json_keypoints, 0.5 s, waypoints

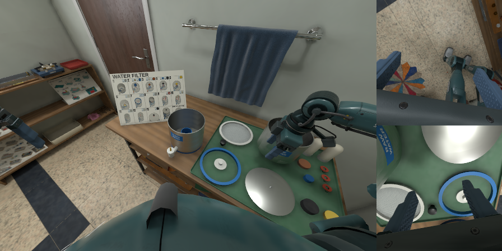R 345 -357 165, 9 11 -99, -81 59 -1, 68. L 351 398 304, 1 0 -100, 18 -98 0, 110. Base. Head -8 45. Camera 110 -12 563, 70 -10 -70, -14 -99 0
{"right": {"points": [334.9, -370.1, 284.0, 381.1, -382.8, 165.6, 309.8, -331.3, 164.9]}, "left": {"points": [349.7, 397.9, 424.2, 362.1, 334.3, 304.1, 338.9, 462.2, 304.3]}, "base": [0.0, 0.0, 0.000], "head": [-0.140, 0.779]}

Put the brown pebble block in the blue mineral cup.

{"right": {"points": [274.3, -500.9, 257.2, 317.0, -528.1, 139.8, 272.5, -452.2, 139.1]}, "left": {"points": [349.7, 397.8, 424.2, 362.2, 334.4, 304.0, 339.0, 462.3, 304.3]}, "head": [-0.139, 0.780]}
